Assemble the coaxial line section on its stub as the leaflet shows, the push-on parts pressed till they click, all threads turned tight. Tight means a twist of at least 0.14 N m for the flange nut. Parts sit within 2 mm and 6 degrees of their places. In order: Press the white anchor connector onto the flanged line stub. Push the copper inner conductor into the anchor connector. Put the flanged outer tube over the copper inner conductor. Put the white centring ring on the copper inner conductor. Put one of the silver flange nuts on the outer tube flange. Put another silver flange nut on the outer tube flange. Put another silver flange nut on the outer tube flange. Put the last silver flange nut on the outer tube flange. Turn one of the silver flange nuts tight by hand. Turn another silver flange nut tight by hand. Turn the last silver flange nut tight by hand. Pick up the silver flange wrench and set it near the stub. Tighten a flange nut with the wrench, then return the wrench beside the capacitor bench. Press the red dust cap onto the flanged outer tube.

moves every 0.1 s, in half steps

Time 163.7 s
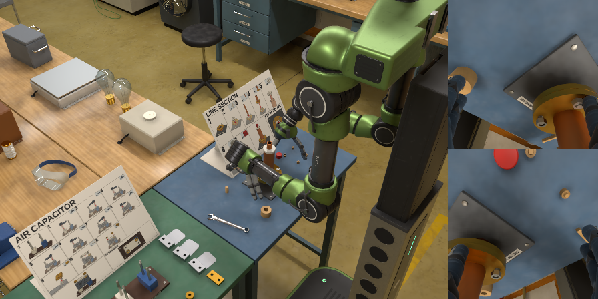C542 R556815584504595469599500513126t500429647i512574646m488574647e640754551 L524816550531595499502500600126t500579644i512426647m488426646e564755469

R495498511 L522496509
R471498506t500497499 L517498520t500495502
R457498489t500493497 L495498524t500495503
R460500473 L472498517
R478500462t500496498 L460498494t500499500
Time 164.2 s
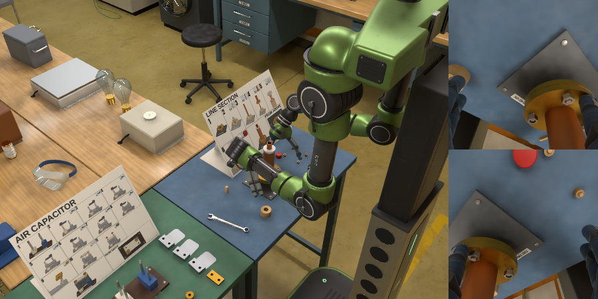C542 R550815583505595469599499513126t500426646i512574646m488574647e636755554 L524815554531595499504500600126t500575646i512426647m488426646e562755471

R500498458t500498499 L464500472
R521500473 L480498456
R531502493 L497498453t500501500
R524502509 L514500469
R512502516t500503501 L522502490
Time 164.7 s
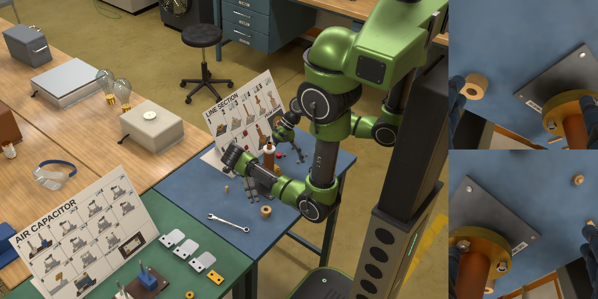C542 R553815579504595469599500514126t500419643i512574646m488574647e640754551 L521815546531595499504500600126t500575646i512426647m488426646e564755469

R507502519t500507503 L516502509
R507502519t500509504 L510502516
R514502517t500510504 L511502518
R519502512t500511505 L514500517
R524500505t500511505 L517498512t500502499
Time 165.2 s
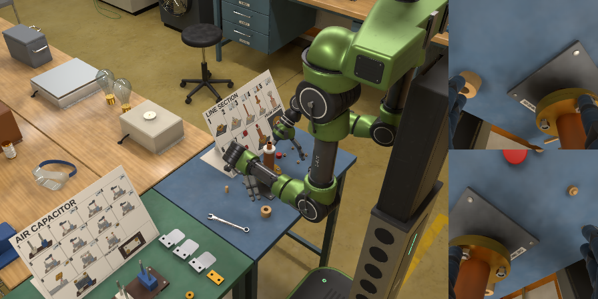C542 R554815583503595469599501513126t500421644i512574646m488574647e639755551 L522816549531595500503500600126t500574646i512426647m488426646e564755469

R523500501t500512505 L522500509
R521500506 L527500502t500502499
R513500512t500508503 L525500499t500499500
R494500513 L522498509
R469498507t500498499 L515498519t500495502
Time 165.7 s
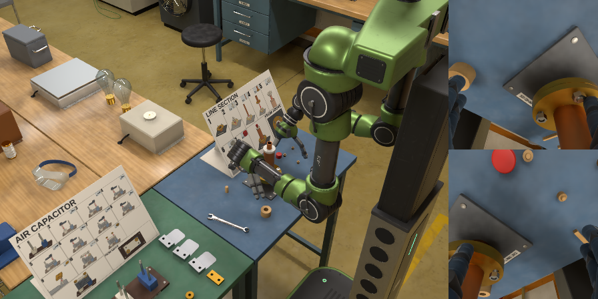C542 R556815585504595469599500513125t500432648i512574646m488574647e639755551 L527815551531595499503500600126t500578644i512426647m488426646e565755468

R457500489t500494498 L495498524t500494502
R460500473t500494498 L472498517t500497501
R479500460 L462498495t500499500
R500498458t500498499 L464498472t500501500
R523500473 L481498459
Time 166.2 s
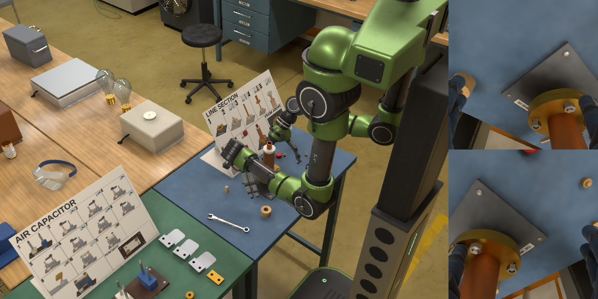C542 R550815579505595469599500513126t500425646i512574646m488574647e637755553 L520815551531595499504500600126t500575645i512426647m488426646e562755472

R531500493 L497498453
R524502509 L514500469
R512502516 L520502489
R507502519t500506503 L517502507
R507502519t500508503 L510502516
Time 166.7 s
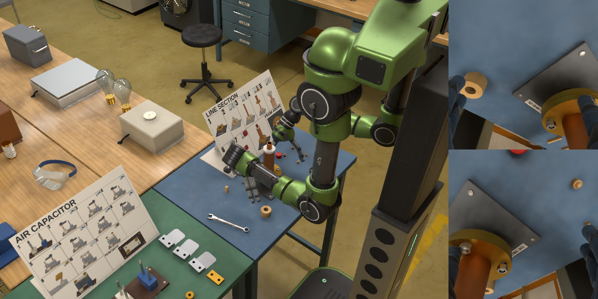C542 R553815581504595469599501514126t500419643i512574646m488574647e639754551 L522815547531595500503499600126t500574646i512426647m488426646e565754469

R512502516t500509504 L511502518
R517502512t500510504 L514500517t500502499
R523502507 L517498512
R522502503t500510504 L522500509t500503499
R521502506t500510504 L526500504
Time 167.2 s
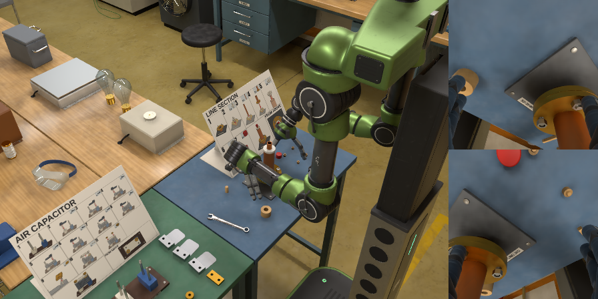C542 R555815584503595469599501513126t500424645i512574646m488574647e640754551 L523815550531595500502500600126t500578644i512426647m488426646e564755469

R512500514t500508504 L525500499
R494500513 L522498509t500497502
R470498508t500499500 L515498519t500495502
R457498489t500495498 L495498524t500494503
R459498475 L474498517t500497501
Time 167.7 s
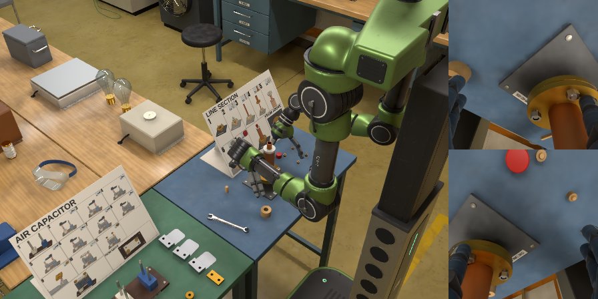C542 R551815584505595469599499513126t500428647i512574646m488574647e636755553 L526815553531595499504500600126t500575646i512426647m488426646e564755470

R474498475t500496498 L474498509t500499500
Lt500501499
hold
Lt500501500
R502500499 L502500499
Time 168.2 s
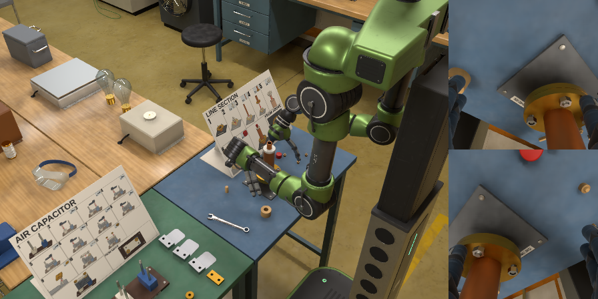C542 R549815582504595469599500513126t500425645i512574646m488574647e636755554 L523815554531595499504500600126t500575645i512426647m488426646e562755472

hold
hold
hold
hold
R505498483 L490498484
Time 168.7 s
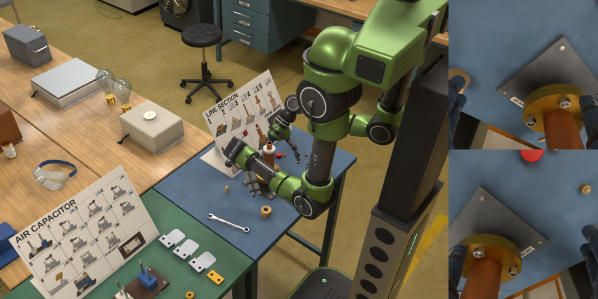C542 R549815582504595469599500513126t500425645i512574646m488574647e636755554 L523815554531595499504500600126t500575646i512426647m488426646e561755472

R513498471 L478498468
R523500478 L482498457
R529502494 L495500455
R522502509 L511500470
R512502514 L522502490
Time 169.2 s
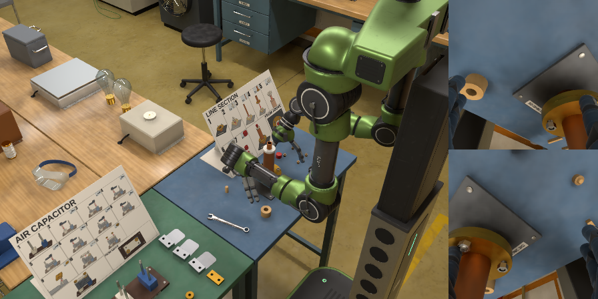C542 R553815580504595469599500514126t500419643i512574646m488574647e640754551 L521815546531595499504500600126t500575646i512426647m488426646e564755469

R507502517t500506503 L517502507
R509502517t500508504 L510502514
R512502514t500509504 L510502516
R517502512t500510504 L514500515
R521502506t500511505 L517500513t500502499
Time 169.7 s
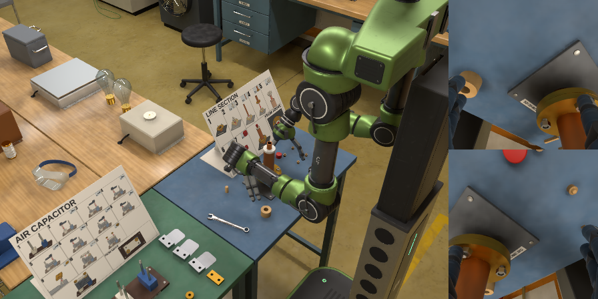C542 R554815583503595469599501513126t500422644i512574646m488574647e639754551 L522815549531595500502499600126t500573647i512426647m488426646e564755469

R522504503t500511504 L522500511t500503498
R520502508t500510504 L526500504
R514502515 L527500500
R494500513t500507503 L522500509
R469498505t500498499 L516500522t500496502
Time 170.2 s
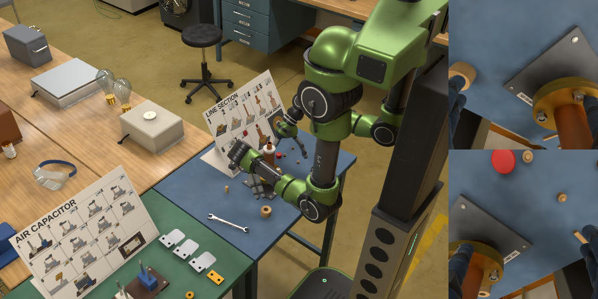C542 R556815585504595469599500513125t500432648i512574646m488574647e639755551 L527815551531595499503500600126t500578644i512426647m488426646e565755468

R457498489t500494498 L495500524t500495502
R460500473 L472498517t500498501
R479500460 L460498494
R500498458t500498499 L464498472
R523500473 L482498457
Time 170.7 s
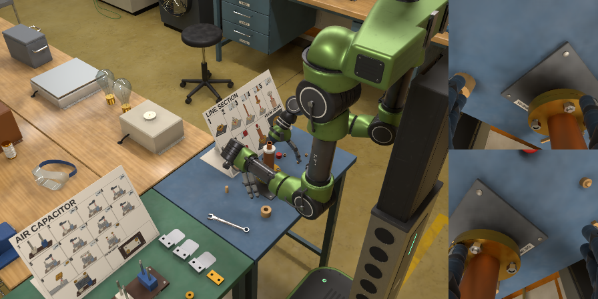C542 R550815579505595469599500513126t500425646i512574646m488574647e637755553 L520815551531595499504500600126t500575645i512426647m488426646e562755472

R531502493 L499498454
R525502508 L513500471
R510502514 L520502489
R504502516t500506503 L515502507
R504502516t500508503 L510500514
